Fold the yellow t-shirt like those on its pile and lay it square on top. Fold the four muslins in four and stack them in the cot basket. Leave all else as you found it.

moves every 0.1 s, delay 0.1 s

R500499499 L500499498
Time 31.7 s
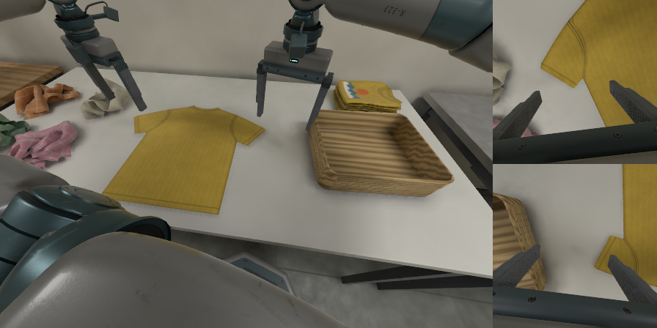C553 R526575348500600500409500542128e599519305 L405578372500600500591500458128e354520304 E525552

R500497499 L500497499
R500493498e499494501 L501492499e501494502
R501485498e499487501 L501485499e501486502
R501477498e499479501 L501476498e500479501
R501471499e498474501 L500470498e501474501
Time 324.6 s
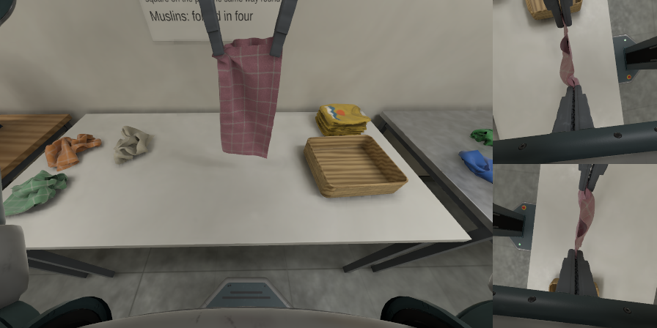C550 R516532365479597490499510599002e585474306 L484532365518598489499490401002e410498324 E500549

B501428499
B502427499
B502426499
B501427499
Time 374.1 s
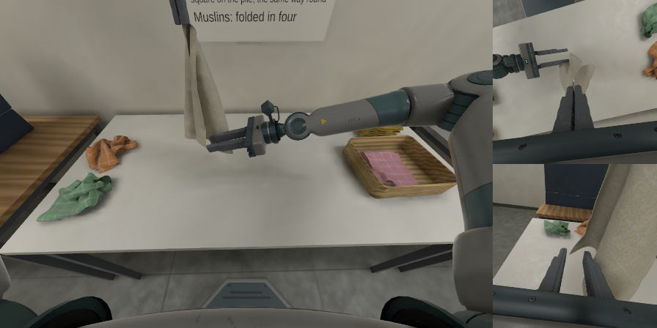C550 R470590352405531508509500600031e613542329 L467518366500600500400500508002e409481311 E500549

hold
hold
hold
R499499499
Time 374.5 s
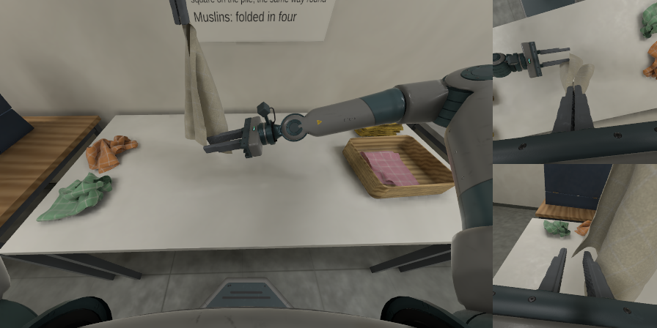C550 R468591351405531509509500600031e611541330 L467518366500600500400500508002e409481311 E500549

hold
hold
hold
hold
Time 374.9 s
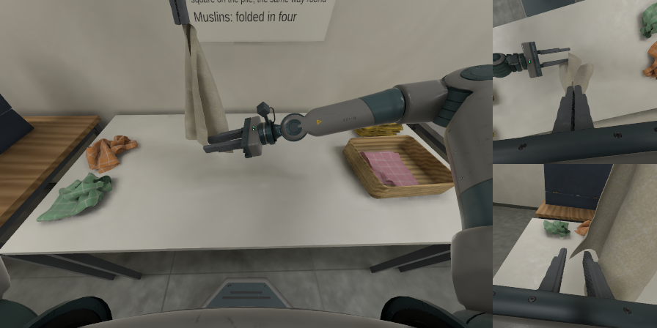C550 R468591351405531509509500600031e611541330 L467518366500600500400500508002e409481311 E500549

hold
hold
hold
hold
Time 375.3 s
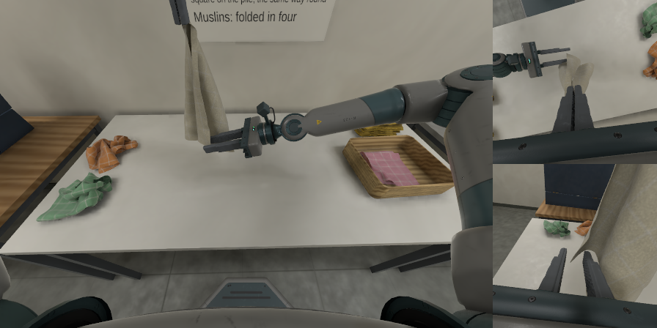C550 R468591351405531509509500600031e611541330 L467518366500600500400500508002e409481311 E500549

hold
hold
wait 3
R496500499500500500493
R493500500500500500486
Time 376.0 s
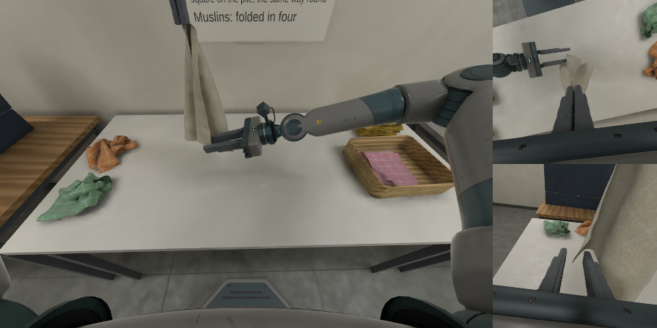C550 R468591351405531509509500600031e611541330 L467518366500600500400500508002e409481311 E500549

R493500500
hold
hold
hold
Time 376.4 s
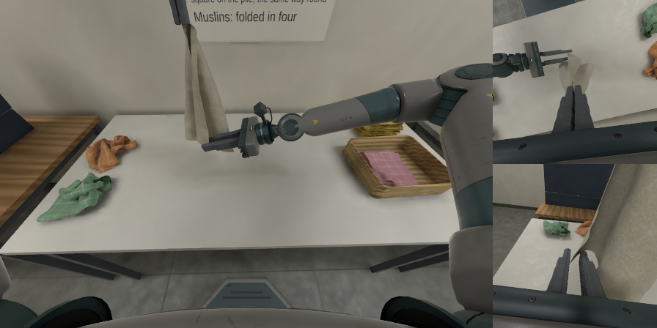C550 R466591352405531508509500600017e609541331 L467518366500600500400500508002e409481311 E500549

R500499498501500500491
R499499498500500500491
R499499498500500500504
hold
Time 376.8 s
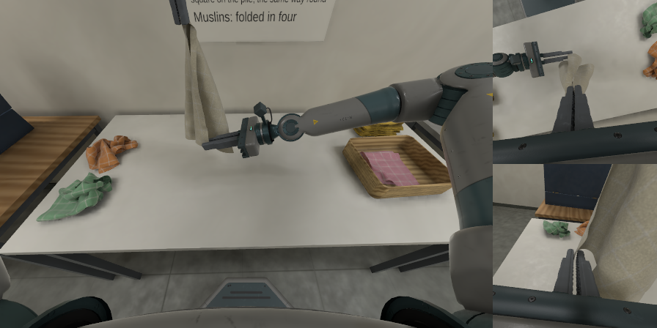C550 R466591352405531509509500600010e609540331 L467518366500600500400500508002e409481311 E500549

hold
R500499499500500500496
hold
hold
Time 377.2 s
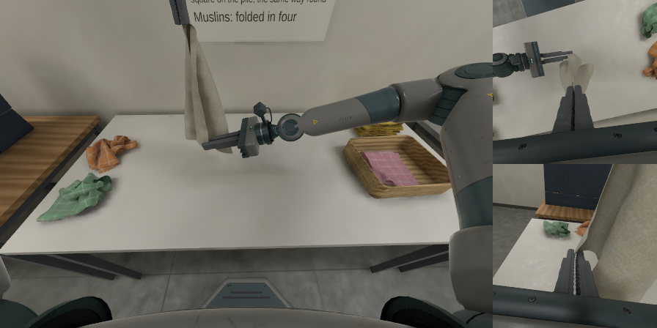C550 R466591352405531508509500600005e608540331 L467518366500600500400500508002e409481311 E500549

R500499499501500500505
R500499498501500500495
hold
hold
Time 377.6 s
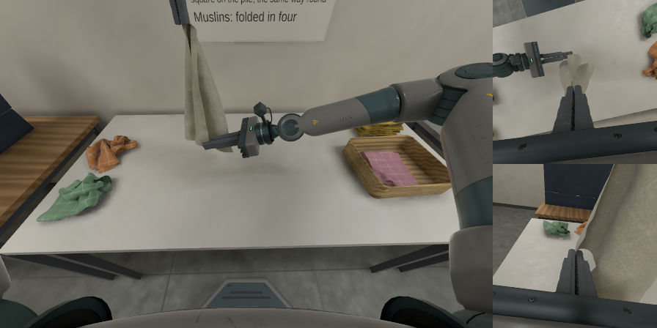C550 R466591352405531509509500600002e609540331 L467518366500600500400500508002e409481311 E500549

hold
hold
hold
hold
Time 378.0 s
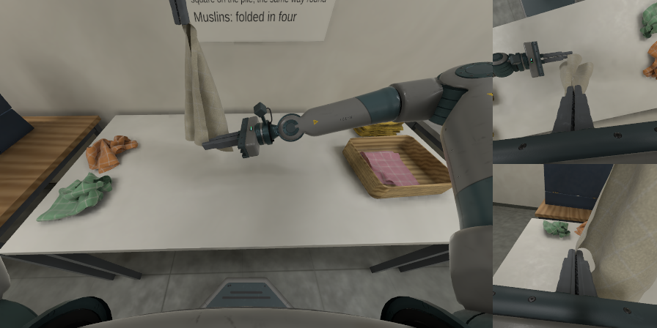C550 R466591352405531509509500600002e609540331 L467518366500600500400500508002e409481311 E500549

hold
hold
hold
hold
hold
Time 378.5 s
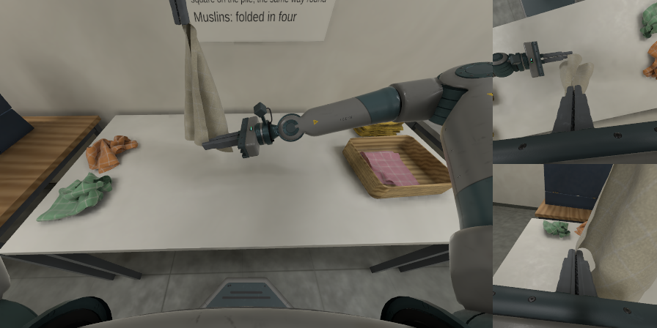C550 R466591352405531509509500600002e609540331 L467518366500600500400500508002e409481311 E500549

hold
hold
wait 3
R501499499 L500499498501501500500
R502498498500499499500
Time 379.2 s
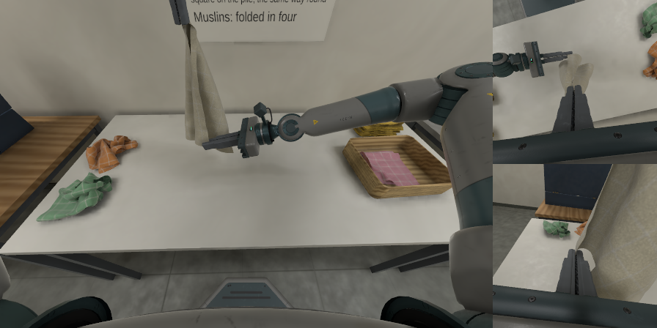C550 R466591352405531509509500600002e609540331 L467518366500600500400500508002e409481311 E500549

R506496498500499498500 L499499497500502500500
R509494497500499496500 L498499496500503500500
R514491496500498495500 L498500495499504500500e499501500
R517490495499498493500 L498500494500505499500e497501499
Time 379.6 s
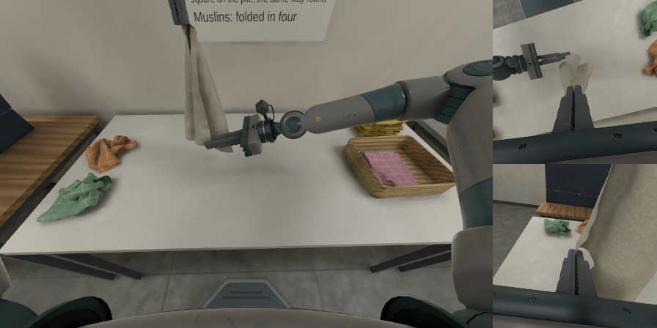C550 R469590351406534508508500600002e610539330 L466518365500600500401500511002e408481311 E500549

R521487494499497492500 L498500493499506499500
R524486493499496490500e515478487 L497500492500507499500
R528483493500496489500e515477485 L497500490499508499500
R531481492500495487500e516473483 L496500489499509499500
